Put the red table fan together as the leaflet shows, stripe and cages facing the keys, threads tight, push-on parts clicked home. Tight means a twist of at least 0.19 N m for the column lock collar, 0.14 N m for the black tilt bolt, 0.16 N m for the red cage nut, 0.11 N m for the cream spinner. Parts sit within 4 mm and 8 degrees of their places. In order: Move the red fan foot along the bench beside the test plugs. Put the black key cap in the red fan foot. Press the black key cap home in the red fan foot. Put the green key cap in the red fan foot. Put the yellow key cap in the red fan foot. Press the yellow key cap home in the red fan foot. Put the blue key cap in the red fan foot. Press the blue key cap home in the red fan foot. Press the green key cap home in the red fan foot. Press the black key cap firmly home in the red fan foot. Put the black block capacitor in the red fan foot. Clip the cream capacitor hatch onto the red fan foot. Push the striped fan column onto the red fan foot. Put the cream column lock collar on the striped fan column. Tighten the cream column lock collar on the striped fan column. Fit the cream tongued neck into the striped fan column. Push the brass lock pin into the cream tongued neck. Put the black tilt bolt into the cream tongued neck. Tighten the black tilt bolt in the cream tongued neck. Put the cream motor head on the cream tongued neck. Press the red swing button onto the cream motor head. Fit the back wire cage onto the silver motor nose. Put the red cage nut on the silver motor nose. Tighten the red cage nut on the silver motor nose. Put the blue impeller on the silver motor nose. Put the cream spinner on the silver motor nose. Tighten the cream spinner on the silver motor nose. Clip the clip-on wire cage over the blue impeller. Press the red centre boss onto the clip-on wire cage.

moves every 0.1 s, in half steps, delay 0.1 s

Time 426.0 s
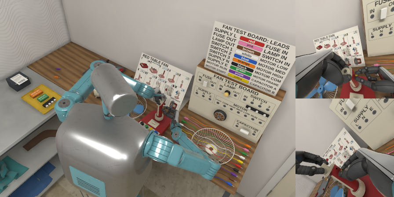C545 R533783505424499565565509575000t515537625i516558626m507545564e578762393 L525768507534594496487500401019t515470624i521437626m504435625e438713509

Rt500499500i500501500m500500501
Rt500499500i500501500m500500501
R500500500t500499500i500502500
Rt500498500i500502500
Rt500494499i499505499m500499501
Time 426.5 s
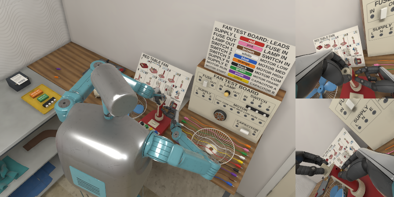C545 R533783505425499566565509575004t515533625i516560626m507545564e578762393 L525768507534594496487500401019t515470624i521437626m504435625e438713509

Rt500494499m500499505
Rt500497500m500500504
Rm500500504 Lt502479492m501510496
Rt501501500
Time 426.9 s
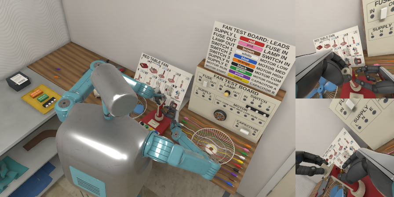C545 R533783505425499566565509575011t515529625i515565625m507544569e578762393 L525768507534594496487500401019t515470624i521437626m504435625e438713509

Rm499500502
Rm499500502
Rm500500502
Rm500500502
Rm500500502 Lt501484495i500513496m501507498
Rm500500502 Lt500494499i500505499m500502499
Rm500500502 Lt500501500i500499500m500499500
Lt500501500i499499500m500499500
Lt500502500i499499500m500499500
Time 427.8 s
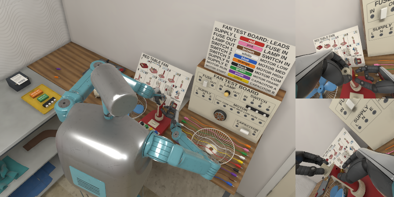C545 R533783505424499566565509575010t515530624i515565625m506543574e578762393 L525768507534594496487500401023t515472624i521435626m504432625e438713509

Lt500502500i500499500m500498500
Lt500506500i500494499m500495500
Lt500509501i500488499m500490500
hold
Li500496500m500497500
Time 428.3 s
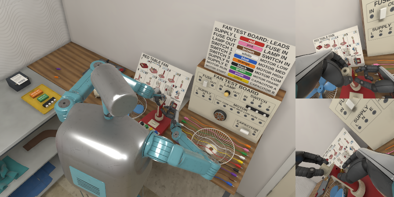C545 R533783505425499566565509575010t515530624i515565625m506543574e578762393 L525768506534594495487500401038t515479624i521426625m504425626e438713509

Lt500502500m500501500
hold
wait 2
R522500482t500493500i500506500 L490474502
R544498464498500496500t500488500i500511500 L483448504
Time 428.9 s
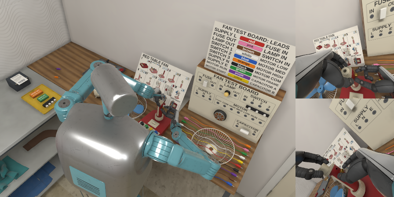C545 R533783505424498565565509575010t515529624i515565625m506543574e579761391 L525768506534594495487500401042t515482624i521424625m504424625e437712510

R544494464497494486500t500484500i500516500 L485440502
R534486474495488473500t500483500i500517500 L489448500
R530476485494484459500t500486500i500513500 L493464502
R528468487491480451500t500491500i500508500 L497480500
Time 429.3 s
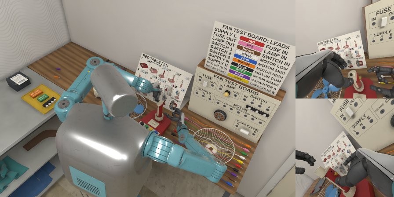C545 R542781498422512561562502579038t515511625i515584625m506544574e585751385 L522756507534594496487500401042t515482624i521424625m504424625e434706510

R519468491492480455500
R515472495493484461500e507486487 L500498500
R514474499491486465500e500498489
R517472499491486462500e508480500
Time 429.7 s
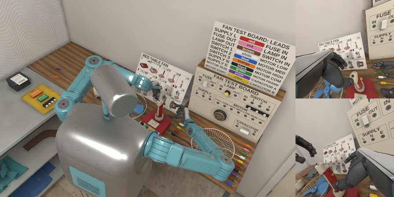C545 R547776496423541549549489586047t515504625i515589625m506544574e588746383 L521754507534594495487500401042t515482624i521424625m504424625e434705510

R518458501491480451500
R524452503488476442500 L500500500
R528448504488474440500
R528446504486474441500
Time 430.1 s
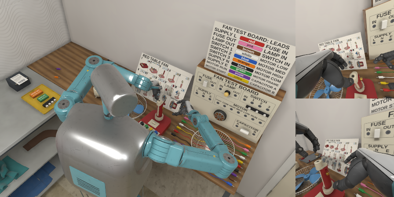C545 R552768496438571534529480594047t515504625i515589625m506544574e591737387 L521754507534594496487500401042t515482624i521424625m504424625e434705510

R531444507485474440500
R533444509486476441500
R536446508486476447500
R534452507488480457500
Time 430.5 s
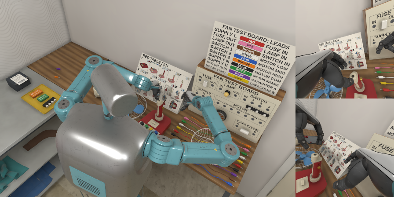C545 R560758497470594517503483598047t515504625i515589625m506544574e592730397 L521754507534594496487500401042t515482624i521424625m504424625e434705510

R527460506492486468500
R519470503495490479500
hold
hold
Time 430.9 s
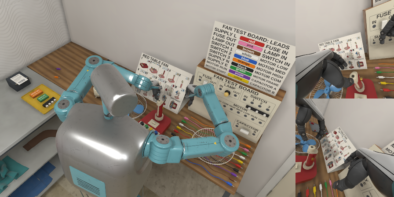C545 R566750497489599510490489599047t515504625i515589625m506544574e592726402 L521754507534594496487500401042t515482624i521424625m504424625e434705510

hold
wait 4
R500500503m500500501
Rt500497500i501504501m499500510
R500500500t500491500i503510500m498508529
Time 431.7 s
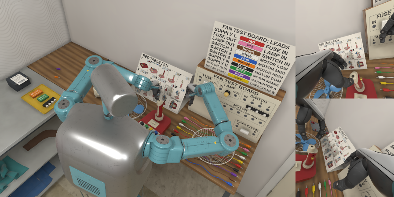C545 R566750498489599510490489599048t515504625i515590625m506543575e592726402 L521754507534594496487500401042t515482624i521424625m504424625e434705510

Rt500486499i505513499m498535546
Rt500487498i505509499m498554538
Ri503506499m500548519
Rm501526503
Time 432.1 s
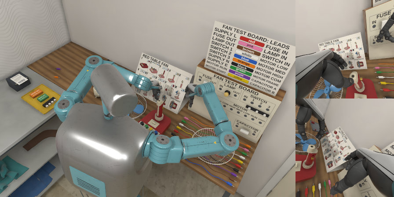C545 R566750498489599510490489599090t515490623i520604625m503585625e592726402 L521754507534594496487500401042t515482624i521424625m504424625e434705510

Rm500514500
Rm500508499
hold
hold
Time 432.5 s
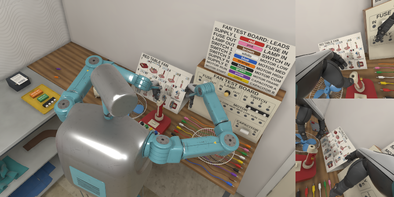C545 R566750498489599510490489599096t515488623i521605624m504606625e592726402 L521754507534594496487500401042t515482624i521424625m504424625e434705510

B502501502
B506505509
B512510519
R497502506499500499500 B519516530
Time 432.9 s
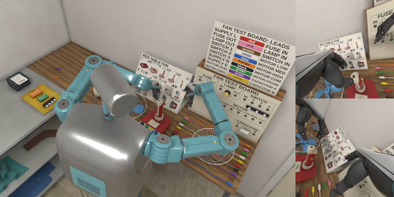C545 R564750501489599510488489599096t515488623i521605624m504607625e591726409 L519754510534594496489500401042t515482624i521424625m504424625e430705513

B525522540
B531527549
B535531556
B539535563
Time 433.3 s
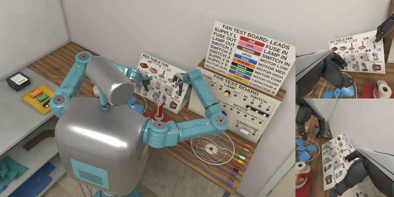C545 R545750530488599508475490596096t515488623i521605624m504607625e583726446 L499754533534594501502500400042t515482624i521424625m504424625e408705524

B542538569
B545540573
B546542575
B546543576
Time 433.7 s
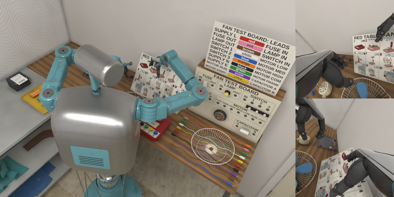C545 R506750571487599505455490588096t515488623i521605624m504607625e561726498 L461754563533594508524500403042t515482624i521424625m504424625e373705535

B546543576
B545541574
B543539571
B540536566
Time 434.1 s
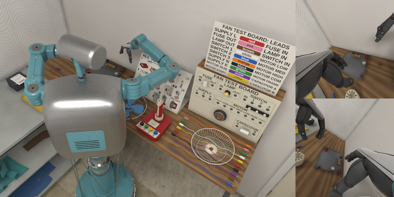C545 R455750604486599501435490575096t515488623i521605624m504607625e526726545 L413754586531594516546500411042t515482624i521424625m504424625e335705538

B537533560
B533529553
B528524544
B522518535
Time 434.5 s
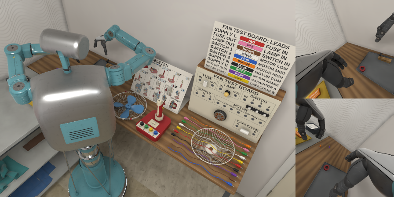C545 R412750620486599499423490563096t515488623i521605624m504607625e495726573 L374754595527594521561500421042t515482624i521424625m504424625e308705534

B515513525
B509508514
hold
hold
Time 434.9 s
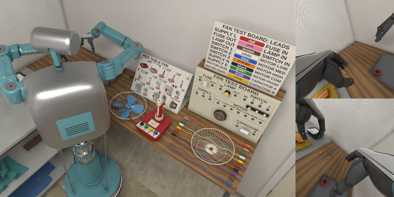C545 R396750624486599498419490557096t515488623i521605624m504607625e485726581 L359754596526594523566500425042t515482624i521424625m504424625e299705532

R504500498
hold
hold
hold
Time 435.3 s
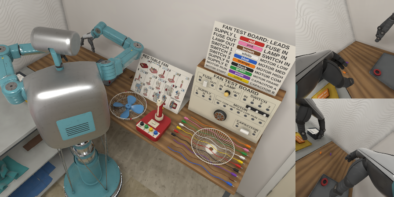C545 R397750624486599498419490557096t515488623i521605624m504607625e485726580 L360754596526594523566500425042t515482624i521424625m504424625e300705532

hold
hold
hold
hold
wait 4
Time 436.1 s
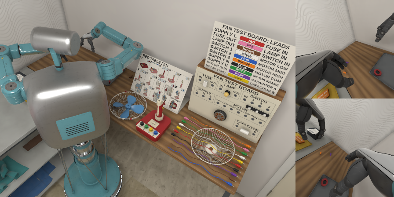C545 R397750624486599498419490557096t515488623i521605624m504607625e485726581 L360754596526594523566500425042t515482624i521424625m504424625e300705532

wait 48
R513522518t500508502i500498501m500497501
R527548538501500499500t500513501i500493501m500491500
R538568551503498497500t500516501i500489501m500488500
R539578558507496495500t500512500i500488500m500488500
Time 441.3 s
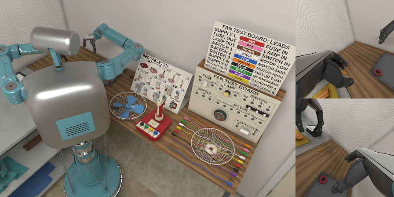C545 R401759630487599499418490557083t515500624i521597626m504598625e487729579 L360754596526594523566500425042t515482624i521424625m504424625e300705532

R542582560508496491500t500512500i500489500m500488500
R544582562511494488500t500512500i500489500m500488500
R547580562515492484500t500512500i500489500m500488500
R549576562515490481500t500510500i500489500m500488500
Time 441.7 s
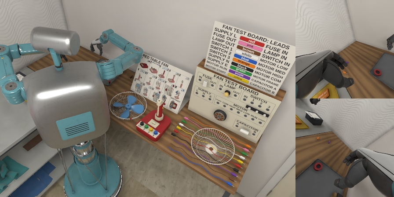C545 R411776644495600506415493552053t515515624i521583626m504583625e485734579 L360754596526594523566500425042t515482624i521424625m504424625e300705532

R549574562516490479500t500509500i500488500m500488500
R546570559515490481500t500499500i500499500m500499500
R534560542509492487500t500506499i500495499m500498499
R519546523t500502500i500495500m500495500
